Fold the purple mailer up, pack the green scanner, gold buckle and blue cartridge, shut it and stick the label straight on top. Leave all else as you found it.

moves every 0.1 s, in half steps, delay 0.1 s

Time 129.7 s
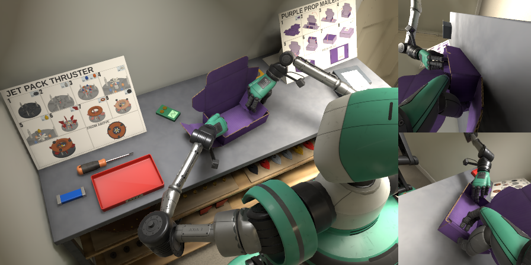C552 R558746472496600505418499443021t515530624i524566625m506566625r490542558l478541553e647709441 L512754449469573561412503452000t514459623i523447624m506448625r490457556l478458551e476716332

R500510500t500501500i500499500m499500500r500500501l500499501
R500516502t501508498i499498500m500497499r500498507l501498506
R502520502t502519494i499493498m500492497r500499504l501499504
R504516502t503526491i498489497m500489496r500501500l501501500
Rr500500497l501501498
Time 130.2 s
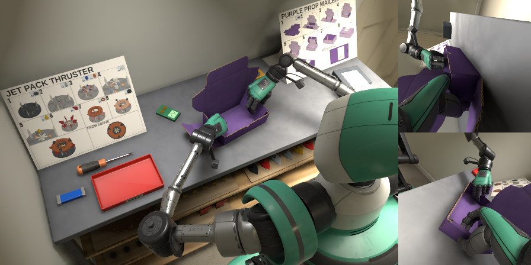C552 R559748472495600505418499443018t515532623i523565624m506565624r490541562l479540556e647710441 L512754449469573561412503452000t514459623i523447624m506448625r490457556l478458551e476716332

R500512500t503522492i499490497m499489496r500500497l500501498
Rt502520492r500500497l500500498
Rt502519494i499491498m500490497l500500498
R498514504502498502500t503521492i499490497m500489496r500501498l500501498
R498516508508498506500t503522492r500501498l500501498 L500504502
R500520512510500508500t504532485i498484494m499484493
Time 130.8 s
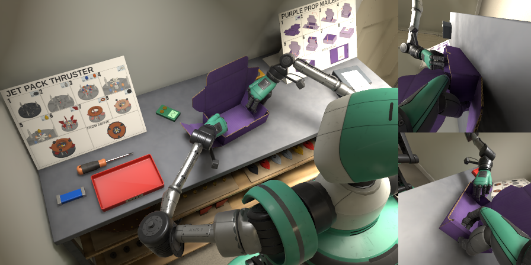C552 R559748473493600506418498442017t515533623i524564624m506564624r490542558l478541552e648711440 L512754449469573561412503452000t514459623i523447624m506448625r490457556l478458551e476716332

R500522512t504534484i498483494m499483493r499501499
R502522508t505535483i497482494m499482492
R502522506
hold
hold
